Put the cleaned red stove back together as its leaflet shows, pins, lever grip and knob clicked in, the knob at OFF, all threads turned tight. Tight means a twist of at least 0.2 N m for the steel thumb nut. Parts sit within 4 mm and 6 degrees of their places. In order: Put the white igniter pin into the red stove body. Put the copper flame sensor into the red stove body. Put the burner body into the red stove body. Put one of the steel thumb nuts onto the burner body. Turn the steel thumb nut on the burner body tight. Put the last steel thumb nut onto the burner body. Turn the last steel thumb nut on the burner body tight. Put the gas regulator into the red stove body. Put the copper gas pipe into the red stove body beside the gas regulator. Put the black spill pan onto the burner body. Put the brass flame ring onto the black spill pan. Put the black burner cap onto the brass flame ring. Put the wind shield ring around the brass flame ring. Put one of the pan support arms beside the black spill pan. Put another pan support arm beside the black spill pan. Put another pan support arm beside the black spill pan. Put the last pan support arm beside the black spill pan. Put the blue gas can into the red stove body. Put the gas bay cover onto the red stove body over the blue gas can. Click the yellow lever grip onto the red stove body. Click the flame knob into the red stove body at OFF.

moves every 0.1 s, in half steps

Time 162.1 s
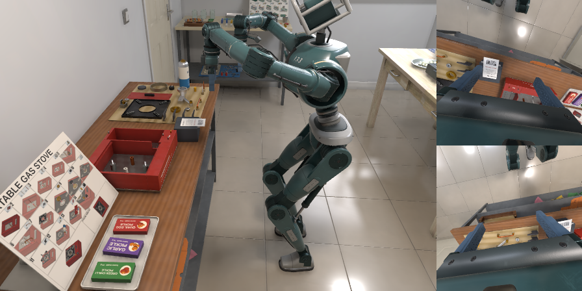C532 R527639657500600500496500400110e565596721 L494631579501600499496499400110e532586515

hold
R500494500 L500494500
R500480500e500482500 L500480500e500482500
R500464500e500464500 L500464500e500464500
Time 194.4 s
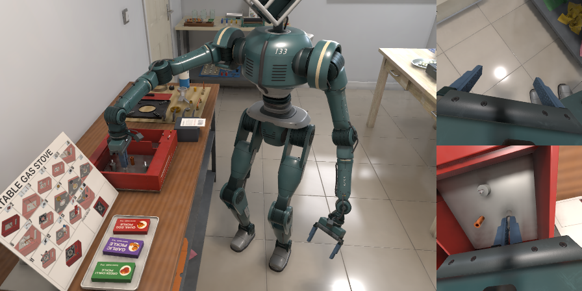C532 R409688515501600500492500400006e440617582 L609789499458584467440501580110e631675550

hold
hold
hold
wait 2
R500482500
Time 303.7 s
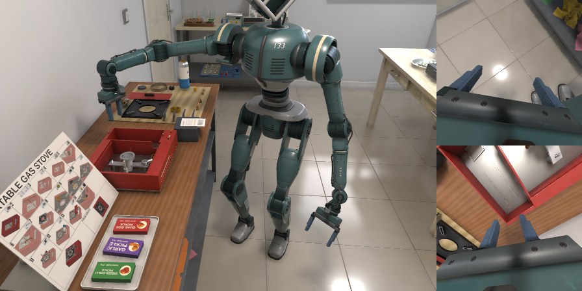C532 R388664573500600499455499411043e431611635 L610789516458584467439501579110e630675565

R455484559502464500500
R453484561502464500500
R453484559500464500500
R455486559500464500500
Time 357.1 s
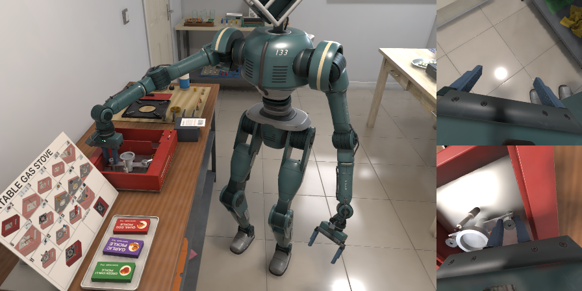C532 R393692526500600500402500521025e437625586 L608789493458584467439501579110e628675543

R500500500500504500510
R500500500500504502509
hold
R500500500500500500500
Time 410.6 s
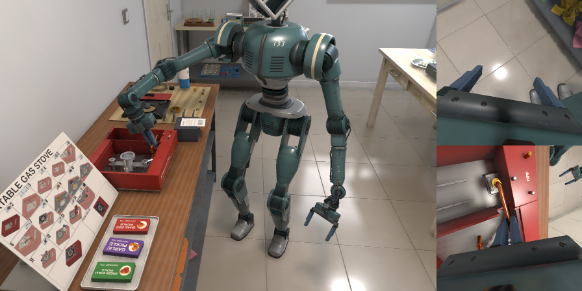C532 R433684546537593497593463493006e439628618 L611790523458584467439501579110e631675573

R508522500499502498500
R502518499
R500512500
hold
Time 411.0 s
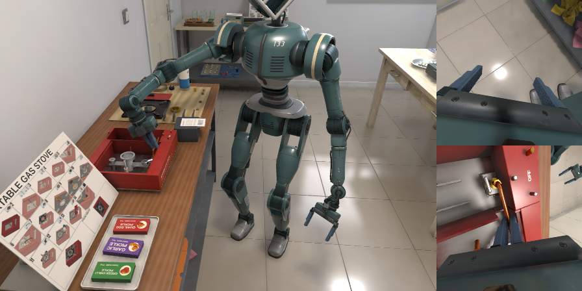C532 R434687546538592496592462492006e440630618 L611790524458584467439501579110e631675573

hold
hold
R500510500
R500518500
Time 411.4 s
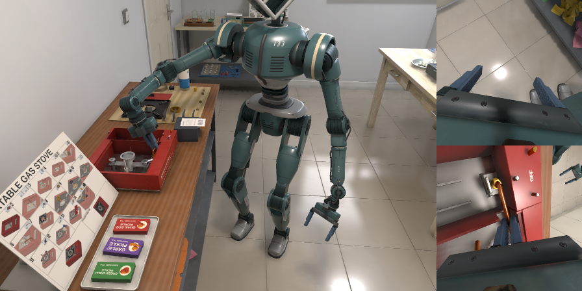C532 R434689546538592496592462492006e440630618 L611790523458584467439501579110e631675573

R500516500
hold
hold
R500506500
R500502500502500500510
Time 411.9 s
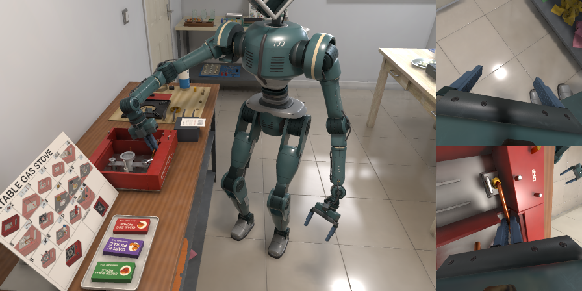C532 R434690546538592495592461493006e440631618 L611790524458584467439501579110e631675573

R500502500502500500506
hold
hold
hold
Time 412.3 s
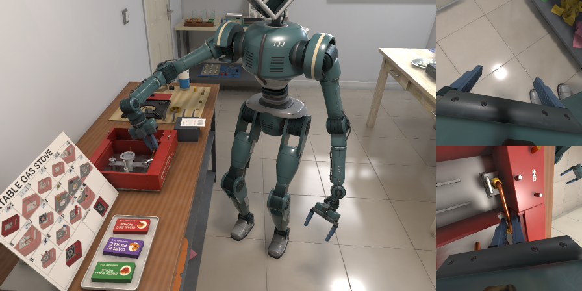C532 R434690546538592496592462492012e440631618 L611790524458584467439501579110e631675573

hold
hold
R489472502
R478444507
R480430524500500502500
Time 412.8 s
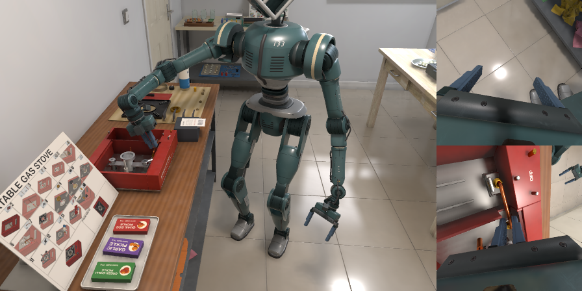C532 R433686546538592496592462492012e439628618 L611790524458584467439501579110e631675573

R491438545501500504500
R496456575501500506500e475476585
R497476598502500509540e478476606
R494488608502500509540
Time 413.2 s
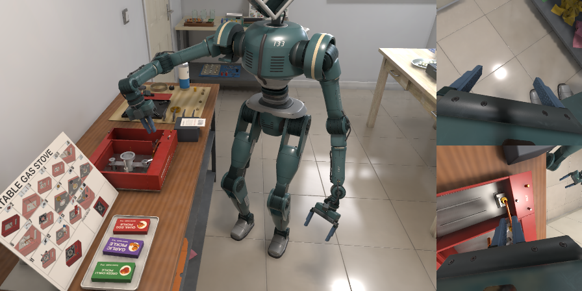C532 R430674560533594496594467492012e434623635 L610790523458584466439501579110e631675573

R494494610502500509540
R490498609500500508540
R488504610502500509540
R486512608502500509540
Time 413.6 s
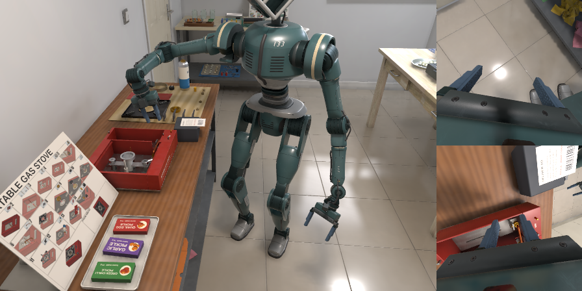C532 R428674584527596497596473492048e435617658 L611790524458584467439501579110e631675574

R484518607502500509540
R480520606502500509540
R478520606502500509540
R476520605502500509500
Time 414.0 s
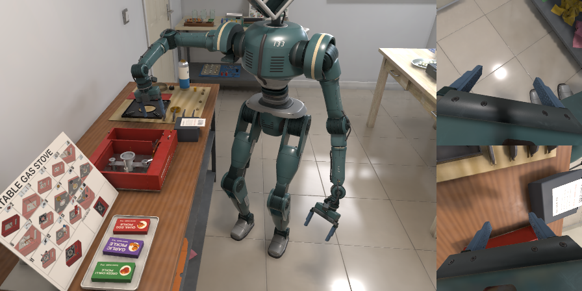C532 R424678606520598497598480491084e440605676 L611790524458584467439501579110e631675574

R473520604502500509500
R471520604502500509500
R468520605502500509500
R464520605502500509500
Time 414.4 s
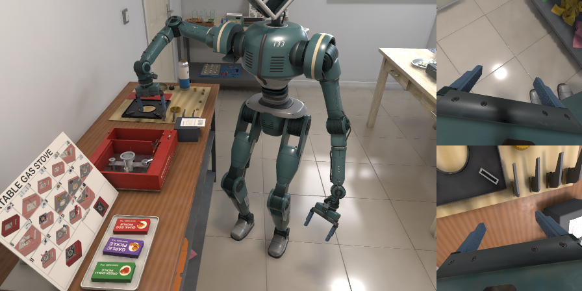C532 R418682628514599498599486491106e446593685 L611790523458584467439501579110e631675573

R463518602502500511500e528464527
R461518600502500511500
R459518601500500510500
R455520600502500509500
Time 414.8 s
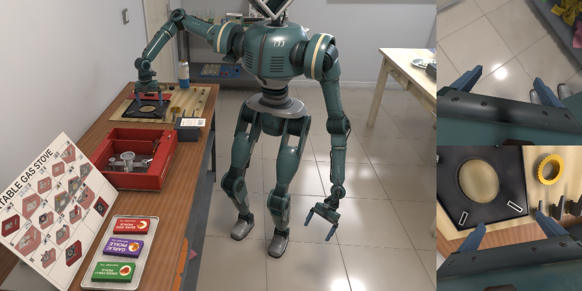C532 R410686649506600499599494491106e452586690 L611790524458584467439501579110e631675574

R454520596502500509500
R459516585502500509500
R465512568501502506500
R478506538501502504500
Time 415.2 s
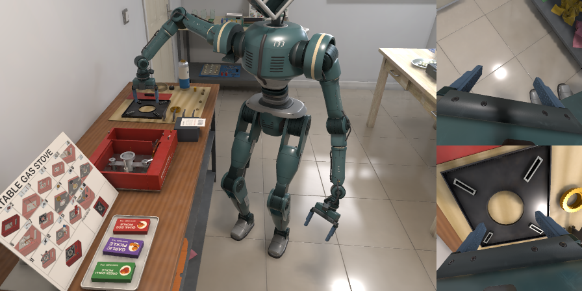C532 R401690667501600500600499490106e453586691 L611790524458584467439501579110e631675574

R493504513
hold
hold
hold
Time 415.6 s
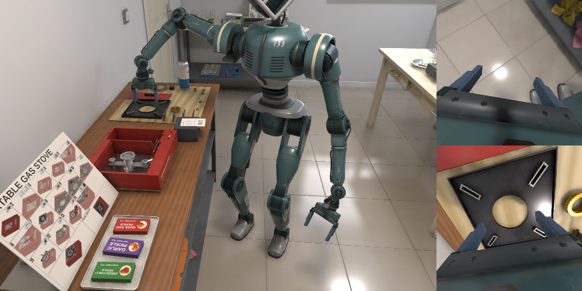C532 R400690669500600500600500490106e453586691 L611790523458584467439501579110e631675574

hold
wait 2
R500528498
R501554496499500498500
R501558496
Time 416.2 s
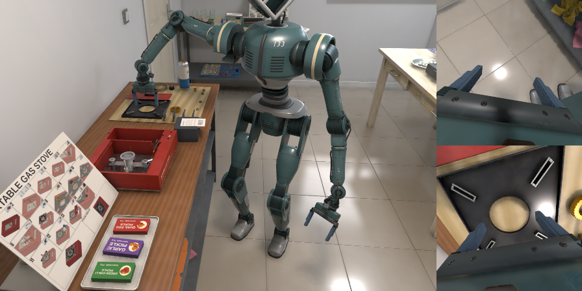C532 R400696668501600500600499490106e450589690 L611790523458584467439501579110e631675574

R499542498
R500522500
R500508500
R500502502500500500460
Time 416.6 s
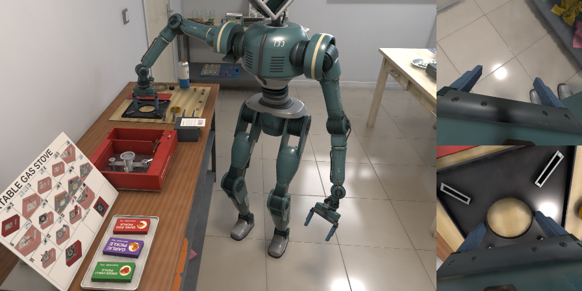C532 R400702668501600499600499490106e448592688 L611790524458584467439501579110e631675574

R500502500500500500460
R500502500500500500460
R500502500500500500490
R500502500500500500490
R500502500500500500490
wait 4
R498474483
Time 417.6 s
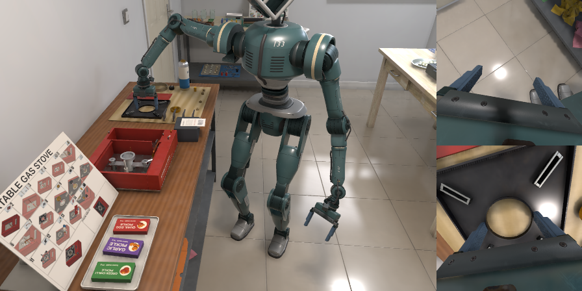C532 R400702668500600499600499490099e448592688 L611790523458584467439501579110e631675574

R494446466
R489426446
R487422435
R485424428
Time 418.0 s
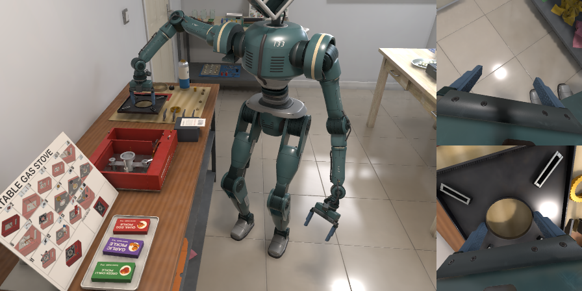C532 R398691660500600500600500490099e450588689 L611790524458584467439501579110e631675574

R482430423
R482452413
R480472403
R478486398
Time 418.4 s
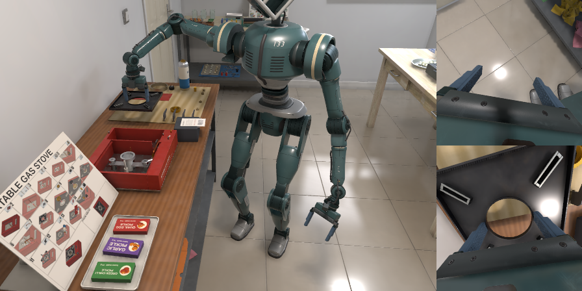C532 R394678640501600500600499490099e447593686 L611790524458584467439501579110e631675574

R478488398
R479490398
R478490398
R478490398
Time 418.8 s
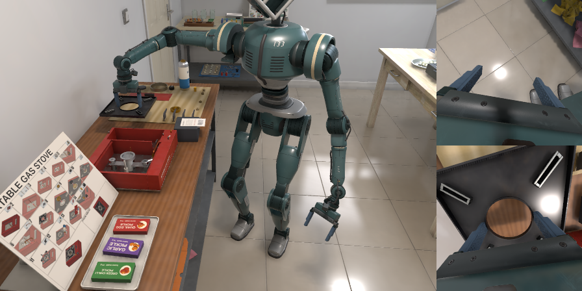C532 R390676622501600500600499490099e439606674 L611790524458584467439501579110e631675574

R479490398500498502500e471552417
R479490398e475538409
R478490398e479528402
R478490398
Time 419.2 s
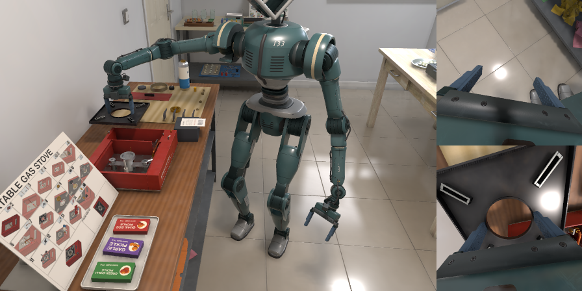C532 R385674597500600500600499491099e434616655 L610790523458584466439501579110e631675573

R479490400
R482490413
R486492431
R491496461
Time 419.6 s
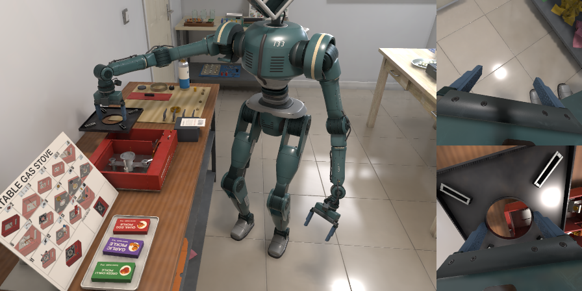C532 R381672579500600500600500491099e433618634 L611790523458585467439501579110e631675573

R497498485
hold
hold
hold
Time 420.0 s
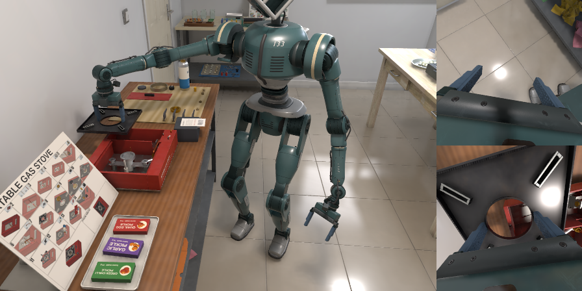C532 R381672577500600500600500491099e433618632 L611790523458584467439501579110e631675573

hold
B504502500
B514508500
B527514500
B534518500
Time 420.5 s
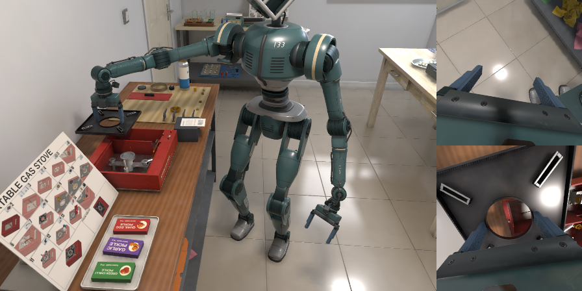C532 R381672572500600499600500491099e433618626 L610789518458584466439501579110e630675567

B530516500
B516509500
R501496506500500500500
hold
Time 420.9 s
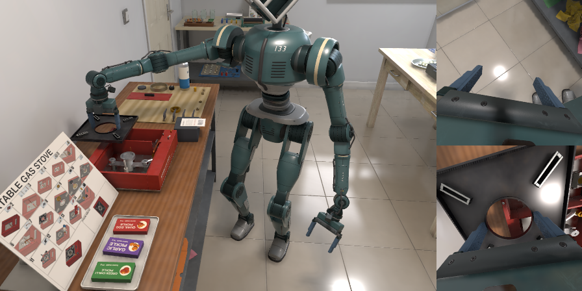C532 R380672561500600500600500491099e432618616 L609790508458585467439501579110e630675558

hold
hold
hold
hold
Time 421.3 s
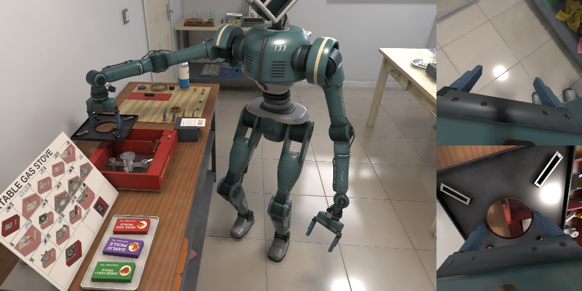C532 R380672562500600500600500491099e432618617 L610790509458584467439501579110e630675558

hold
hold
hold
R520478476
R539458450
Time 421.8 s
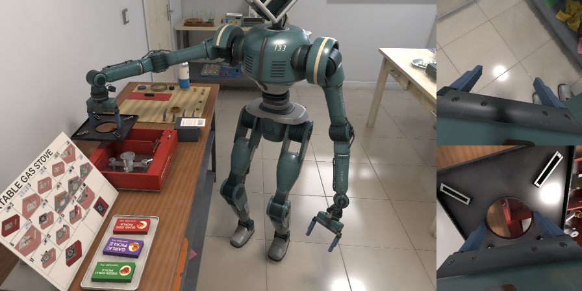C532 R381671561500600500600500491099e432617617 L609790509458584467439501579110e630675558

R554442431
R557438425
R560436424
R560436424
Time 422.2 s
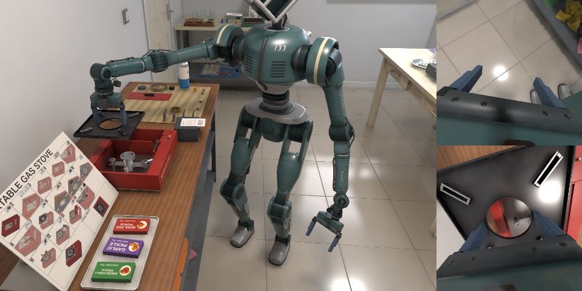C532 R393658546500600500600500491099e433615609 L609790509458584467439501579110e630675558

R560436424498500501500
R560440424497500503500
R557454425495500505500
R550480430492500506500e513492464
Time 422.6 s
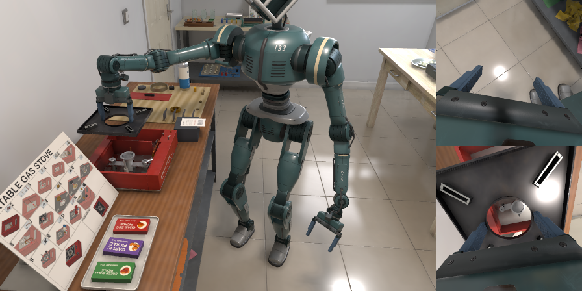C532 R405647530498600498600502491099e435611598 L609790508458584467439501579110e630675558

R531534456e507512481
R512586484500500498500
R500614502505500495500
R499614504505500495500
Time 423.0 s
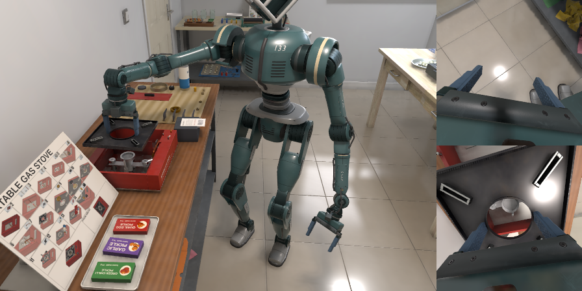C532 R409661524498600498600502491099e437617595 L609790509458584467439501579110e630675558

R502598500503498497500
R501580502503500497500
R500544502
hold
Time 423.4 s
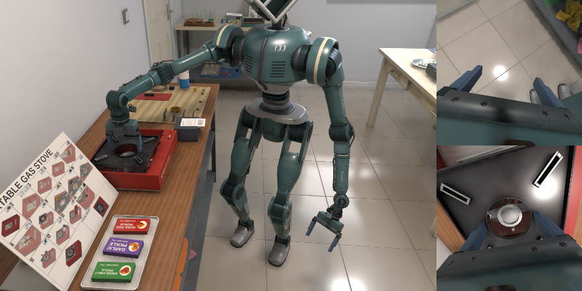C532 R410678525500600500600500491099e440623594 L610790509458585467439501579110e630675558

R500498500
hold
R500498500
hold
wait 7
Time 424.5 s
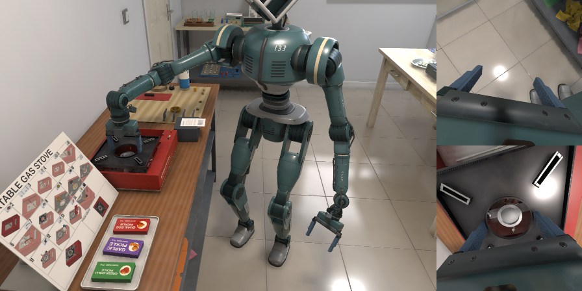C532 R410678525500600500600500491099e440623594 L610790508458584467439501579110e630675558

R502510499496498501500
R503520497494498501500
R502520499
R500510498498498500500
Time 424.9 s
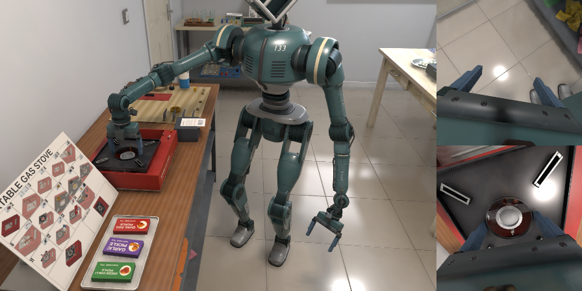C532 R410681524500600497600500492099e440625595 L609790508458584467439501579110e630675558

R502504500
R500502502
R497500503
R497500503
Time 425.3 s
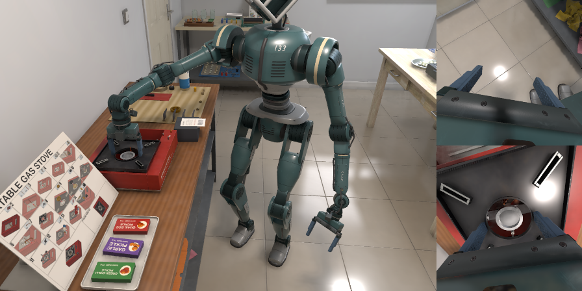C532 R410682524500600497600500493099e440626596 L610790509458584467439501579110e630675558

R499500504
hold
R500502502502500500500
R500504500504500501500
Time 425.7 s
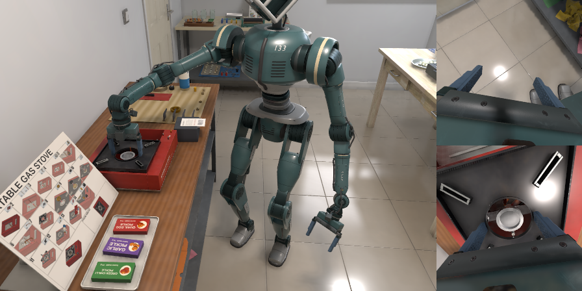C532 R410682525500600497600500492099e440626596 L610790508458584467439501579110e630675558

R500508498
R500508498
R500506500
R500502500500500500500
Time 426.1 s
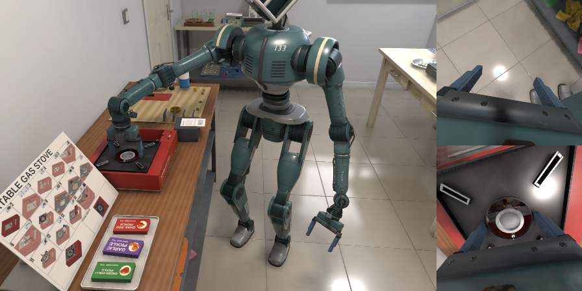C532 R410684525500600499600499492099e440626594 L610790508458584467439501579110e630675558

hold
hold
R500502500500500500510
hold
hold
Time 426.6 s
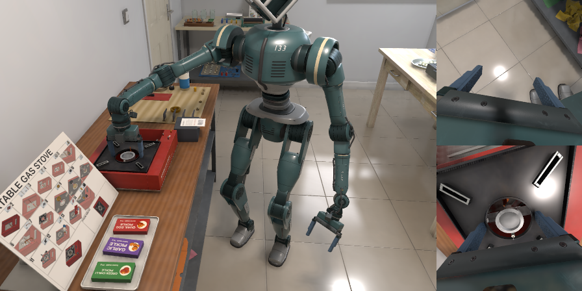C532 R410684525501600499600499493109e441626594 L610790508458584467439501579110e630675558

hold
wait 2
R500486500
R501472504
R507464529502502500500
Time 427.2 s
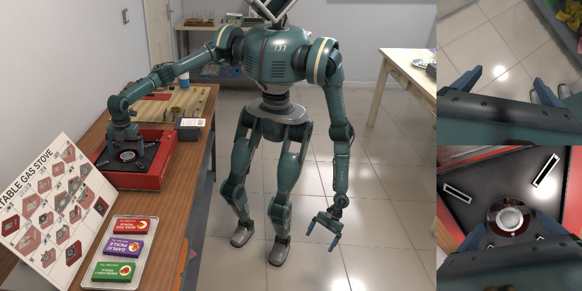C532 R410681525501600499600499493109e440625595 L609790508458584467439501579110e630675558

R512468559506504499500e474492564
R518478585509506498500e473496586
R523488600509506498465e476498599
R525496607509506498500e481496602
